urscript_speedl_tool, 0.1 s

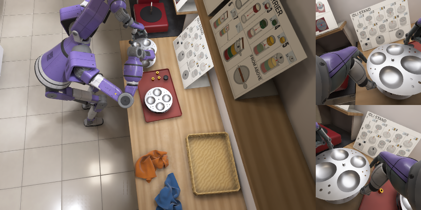R 25 1413 1034, -8 96 25, 95 0 31, 51, tips 13 1 124, 14 90 125, 6 44 73, -10 40 65. L -28 1412 1199, 9 96 -26, -95 0 -31, 49, tips 13 -4 124, 14 -91 125, 6 -44 73, -10 -40 64. Base. Camera 1551, 6 90 44, 100 -7 0

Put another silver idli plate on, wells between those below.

speedl(in_tool([-0.034, 0.003, 0.129, 0.00, 0.00, 0.00]), a=5) # right
rq_move(125) # right
set_thumb([0.000, 0.000, 0.000]) # right
set_index([0.000, 0.000, 0.000]) # right
set_middle([0.000, 0.000, 0.000]) # right
set_ring([0.000, 0.000, 0.000]) # right
speedl(in_tool([-0.038, 0.000, 0.123, 0.00, 0.00, 0.00]), a=5) # left
rq_move(132) # left
set_thumb([0.000, 0.000, 0.000]) # left
set_index([0.000, 0.000, 0.000]) # left
set_middle([0.000, 0.000, 0.000]) # left
set_ring([0.000, 0.000, 0.000]) # left
set_base([0.000, 0.000, 0.00])
